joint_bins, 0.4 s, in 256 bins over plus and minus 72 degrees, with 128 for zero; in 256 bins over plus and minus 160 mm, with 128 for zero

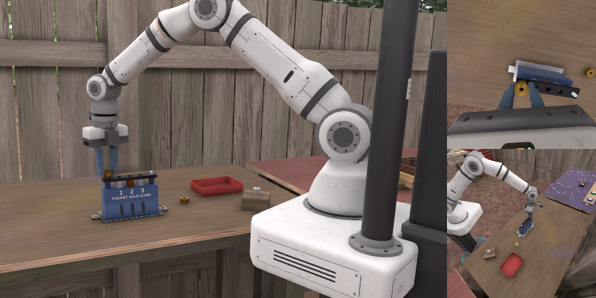R joints -16 46 81 0 53 -156, 665 170 136, -1 0 -100, -14 -99 1, 28. Torso joints 554. Base. Camera -349 886 469, 63 -75 -21, -76 -65 3

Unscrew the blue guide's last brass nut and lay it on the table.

128 128 129 128 127 114 100 128 128 128 128
